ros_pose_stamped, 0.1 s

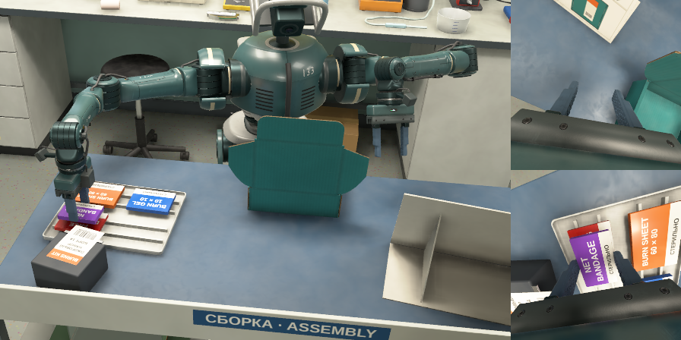R 461 -574 63, -1 0 -100, -95 31 1, 59. L 438 213 159, 48 0 -88, -1 -100 0, 58. Base. Camera 1681 -361 1013, -81 14 -57, 15 99 3
right_pose: {position: {x: 0.4607, y: -0.5739, z: 0.0627}, orientation: {x: 0.586, y: -0.810, z: -0.002, w: 0.004}}
right_gripper: {position: 0.0588}
left_pose: {position: {x: 0.4382, y: 0.2127, z: 0.1588}, orientation: {x: 0.969, y: -0.004, z: 0.247, w: 0.001}}
left_gripper: {position: 0.0583}
base: {forward: 0.0000, left: 0.0000, turn_left: 0.000}

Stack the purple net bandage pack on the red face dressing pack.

right_pose: {position: {x: 0.4607, y: -0.5739, z: 0.0557}, orientation: {x: 0.586, y: -0.810, z: -0.002, w: 0.004}}
right_gripper: {position: 0.0565}
left_pose: {position: {x: 0.4382, y: 0.2126, z: 0.1588}, orientation: {x: 0.969, y: -0.005, z: 0.248, w: 0.001}}
base: {forward: -0.0001, left: 0.0001, turn_left: 0.000}
